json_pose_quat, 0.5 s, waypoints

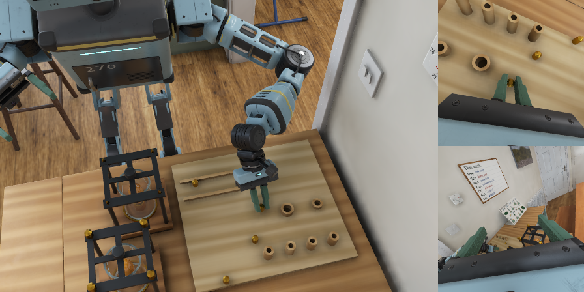R 516 -144 449, 75 66 -7, 63 -75 -20, 110. L 592 357 40, 56 10 -82, 19 -98 1, 16. Base. Camera 1162 147 1134, -59 9 -81, 17 99 -1
{"right": {"position": [0.516, -0.144, 0.449], "rotation": [0.303, -0.707, -0.186, -0.611], "gripper": 0.110}, "left": {"position": [0.592, 0.357, 0.040], "rotation": [0.025, -0.949, -0.094, -0.299], "gripper": 0.016}, "base": [0.000, 0.000, 0.000]}

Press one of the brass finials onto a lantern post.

{"right": {"position": [0.515, -0.144, 0.449]}, "left": {"position": [0.586, 0.327, 0.120], "rotation": [0.024, -0.948, -0.094, -0.302], "gripper": 0.000}, "base": [0.000, -0.001, 0.000]}
